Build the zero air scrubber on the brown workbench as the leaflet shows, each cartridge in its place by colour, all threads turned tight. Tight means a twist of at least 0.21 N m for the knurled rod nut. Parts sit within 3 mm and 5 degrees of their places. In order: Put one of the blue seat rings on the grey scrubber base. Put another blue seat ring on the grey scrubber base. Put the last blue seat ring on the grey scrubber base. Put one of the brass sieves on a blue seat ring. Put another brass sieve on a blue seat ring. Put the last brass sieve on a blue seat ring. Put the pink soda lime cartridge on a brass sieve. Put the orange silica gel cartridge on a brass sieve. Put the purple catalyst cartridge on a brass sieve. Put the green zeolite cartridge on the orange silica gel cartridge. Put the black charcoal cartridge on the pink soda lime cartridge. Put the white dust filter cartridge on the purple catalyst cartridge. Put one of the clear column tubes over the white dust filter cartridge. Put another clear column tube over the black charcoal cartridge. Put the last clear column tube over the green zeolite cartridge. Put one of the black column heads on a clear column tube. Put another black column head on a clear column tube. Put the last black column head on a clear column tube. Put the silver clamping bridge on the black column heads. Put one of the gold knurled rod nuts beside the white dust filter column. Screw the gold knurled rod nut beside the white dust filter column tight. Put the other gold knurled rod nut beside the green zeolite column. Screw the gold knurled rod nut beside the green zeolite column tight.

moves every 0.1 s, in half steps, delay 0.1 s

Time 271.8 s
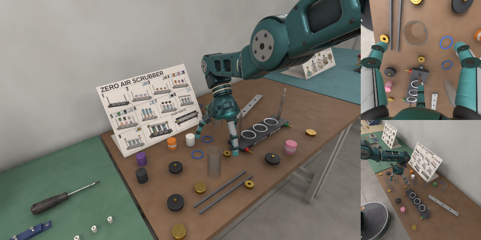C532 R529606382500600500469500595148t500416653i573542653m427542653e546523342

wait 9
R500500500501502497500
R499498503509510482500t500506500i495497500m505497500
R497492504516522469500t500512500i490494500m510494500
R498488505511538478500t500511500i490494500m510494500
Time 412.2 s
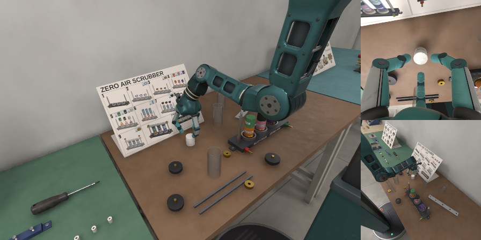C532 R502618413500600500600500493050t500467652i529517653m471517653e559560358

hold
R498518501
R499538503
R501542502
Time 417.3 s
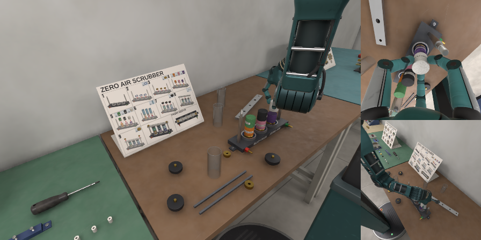C532 R595604434500600500555500416033t500475652i521512652m479512652e571559364

R498510501
R497518499
R499520498
R500516500
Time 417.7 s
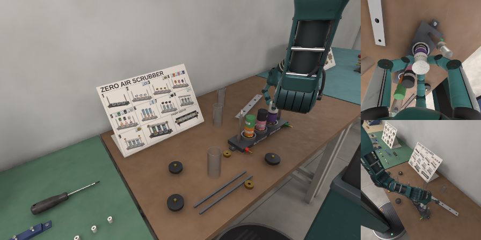C532 R594606434500600500555500416033t500475652i521512652m479512652e570559363

hold
R500502500
hold
hold
Rt500507497i490494496m511493495
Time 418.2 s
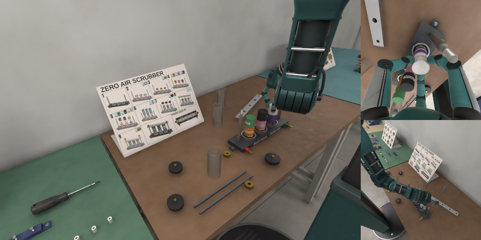C532 R594609434500600500555500416035t500474652i522513653m478513653e570559363

Rt500503499i496498499m504498499
Rt500499500i501500500m499500500
Rt500499500m499501500
Rt500498500i501501500m499501500
Rt500498500i502501500m498501500
Rt500495500i505503500m495503500
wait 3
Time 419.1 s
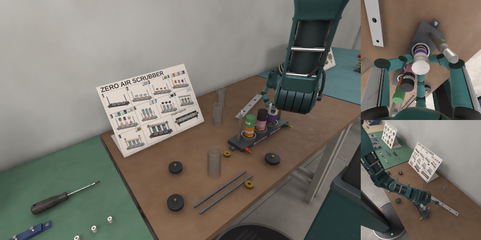C532 R594609434500600500555500416045t500469652i526515653m473515653e570560363

hold
hold
R498486501t500494501i505503500m495503500
R498472501i506503500
R500460500t500495500
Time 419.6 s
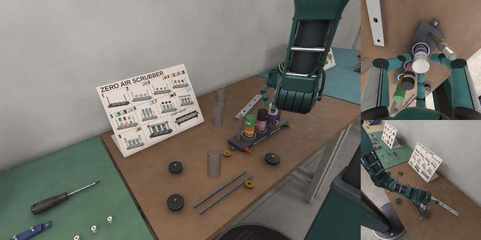C532 R594607434500600500555500416053t500465653i530517653m470517653e570560363

R500452500
R496442506
R489434517498496501500
R468438539498492501500
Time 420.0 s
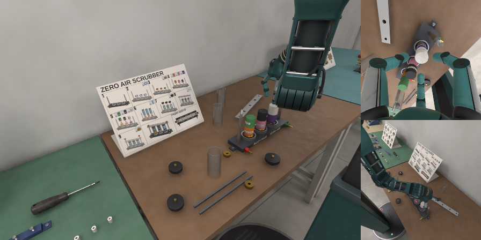C532 R593595435500600501555501417060t500461652i533519653m467519653e571559365

R453448558500490500500
R454464560500492500500
R462480549500494500500
R469488536500496500500
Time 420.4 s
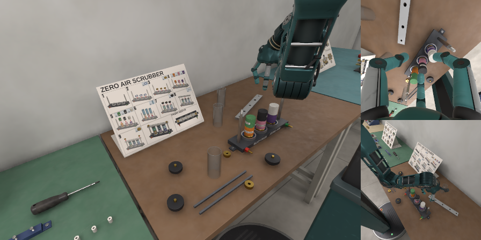C532 R585585446500600500560500420060t500461652i533519653m467519653e573557376

R472490532500496500500
R461492551501494502500
R444500571501494502500
R432512587500496500500
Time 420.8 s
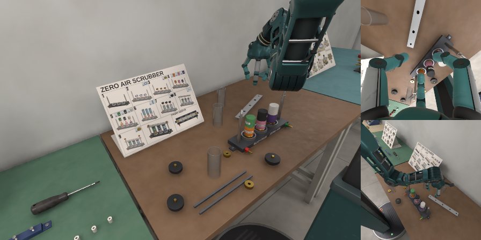C532 R577583456500600500563500423060t500461652i533519653m467519653e573554383

R427526594500496500500
R426540592
R428552588503498501500
R436556580
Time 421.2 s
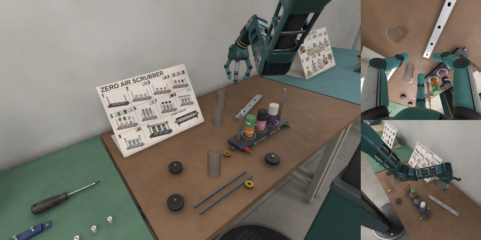C532 R561590476500600498565499424060t500461652i533519653m467519653e568547398

R444554574
R457540556
R472526537
R487514518
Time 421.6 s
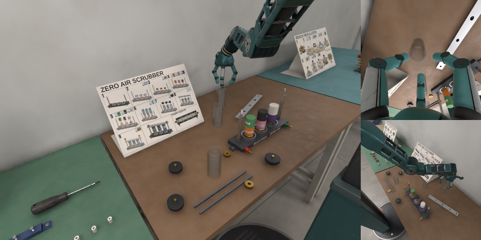C532 R549600491500600499566499425060t500461652i533519653m467519653e563537411

hold
hold
hold
hold
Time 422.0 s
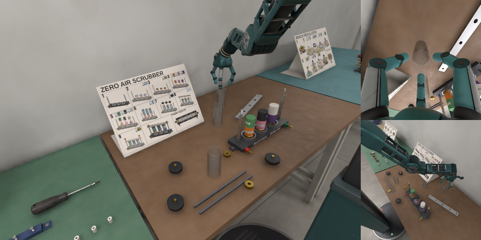C532 R548601492500600500566500425060t500461652i533519653m467519653e562534413

hold
hold
hold
R500514500
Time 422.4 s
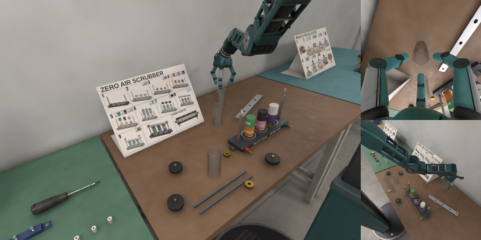C532 R548602492500600500566500424060t500461652i533519653m467519653e562535413

R501528502
R501534502
R501536502
R500534500
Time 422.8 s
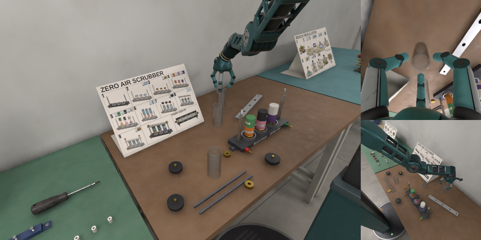C532 R549608492500600500566500424060t500461652i533519653m467519653e562533415

R500526500
R500514500
hold
hold
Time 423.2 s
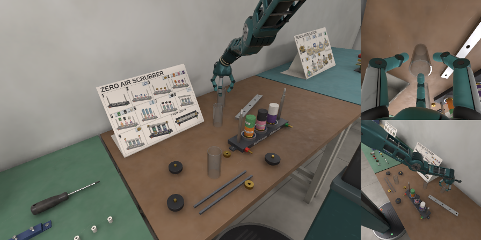C532 R549612492500600500566500424060t500461652i533519653m467519653e562529418

hold
Rt500503500i497498500m503498500
Rt500505500i495497500m505497500
Rt500505500
Rt500505500i495497500m505497500
Rt500505500i495497500m505497500
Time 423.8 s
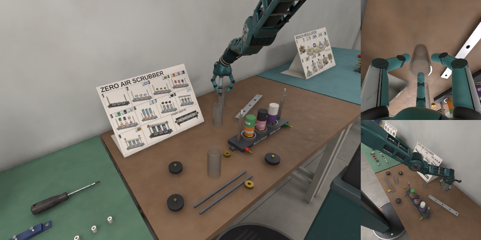C532 R549612492500600500566500424051t500466652i529517653m471517653e562529418

Rt500505500i495497500m505497500
Rt500499500i498499500m500500499
Rt500504499i494497498m506496498
Rt500509497i489494495m512493495
Rt500513496i486492494m516491494
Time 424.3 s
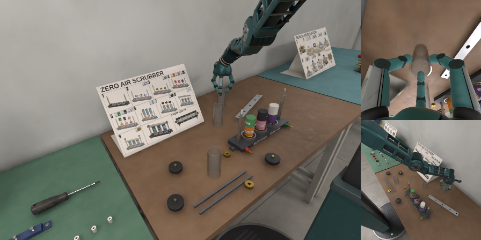C532 R549612492500600500566500424044t500469653i526515653m474515653e562529418

hold
Rt500511496
Rm514492494
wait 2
R498488501
R500476500
R504476494
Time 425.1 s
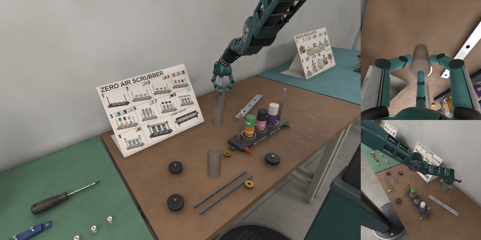C532 R548611493500600500566500424042t500470652i525514652m475515652e562531416

R508478485
R514478470
R517480460500498500500
R518486461
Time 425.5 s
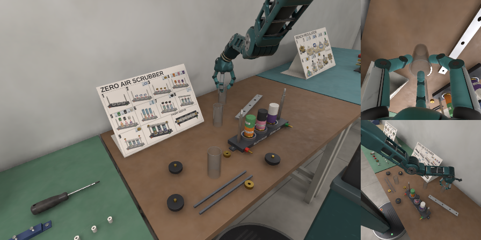C532 R550606489500600500566500425042t500470652i525514652m475515652e563537410

R517488467
R520482456499498498500
R529476438
R538472424498498501500
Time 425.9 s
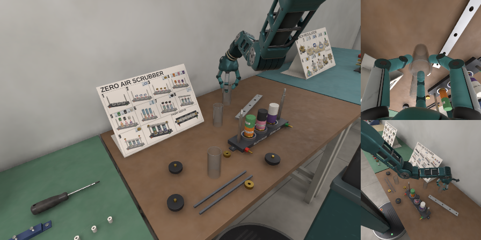C532 R554603480500600501567500425042t500470652i525514652m475515652e565545400

R538472420498498501500
R530478435
R519486459
R509494482
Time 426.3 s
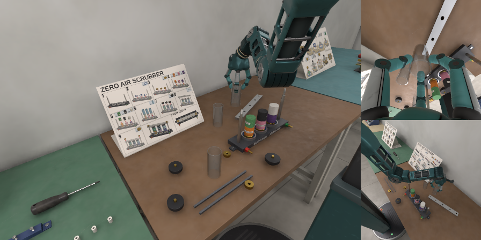C532 R562596463500600501568501426042t500470652i525514652m475515652e567554385

hold
hold
hold
R500498500 B499500500
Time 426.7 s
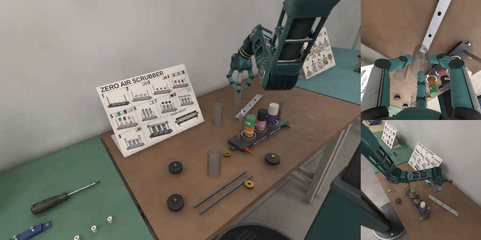C532 R563596462500600500568500426042t500470652i525514652m475515652e567554385

B490500499
B476500498
B466500498
B465500499
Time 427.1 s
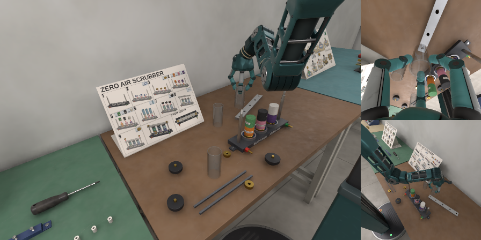C532 R565597459500600499567499426042t500470652i525514652m475515652e570554381

B474500499
hold
hold
hold
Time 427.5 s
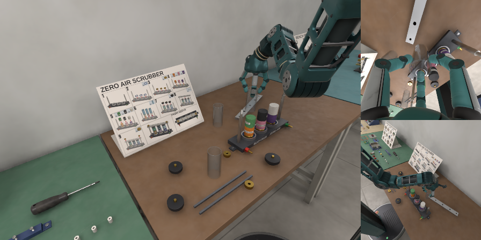C532 R574595447499600501567501426042t500470652i525514652m475515652e577554372

hold
hold
hold
hold
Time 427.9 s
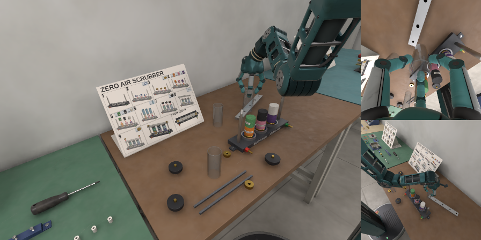C532 R572597450500600500567500426042t500470652i525514652m475515652e576554373

hold
hold
R505484497500502500500
R520460485500506500500
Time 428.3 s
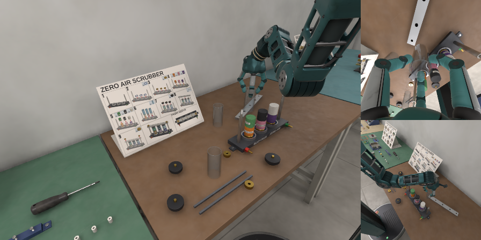C532 R572596450500600500567500426042t500470652i525514652m475515652e576554373

R534434474500512500500
R543418469500514500500t500511496i487491495m513491495
R546426467500516500500i487491495m513491495
R551446467497520499500i487491494m513491494
